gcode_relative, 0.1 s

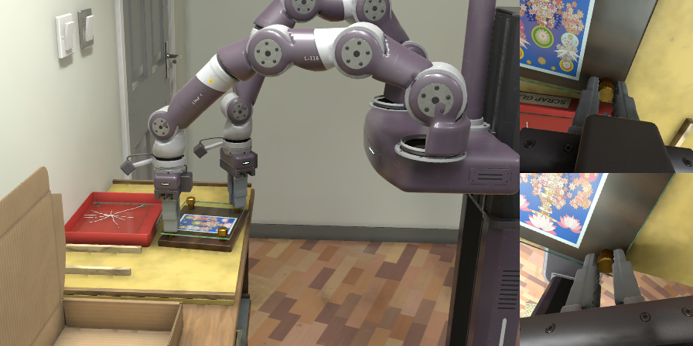R 439 -80 59, -1 0 -100, 47 -88 0, 20. L 571 68 59, -1 0 -100, 4 100 0, 20. Base. Camera 347 1361 613, 3 -95 -32, -100 -3 1

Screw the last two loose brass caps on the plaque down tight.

T1 G91 G1 X0.0 Y0.0 Z0.0 A0.0 B0.0 C0.0 S39.7
T2 G91 G1 X0.0 Y0.0 Z0.0 A0.0 B0.0 C0.0 S39.2
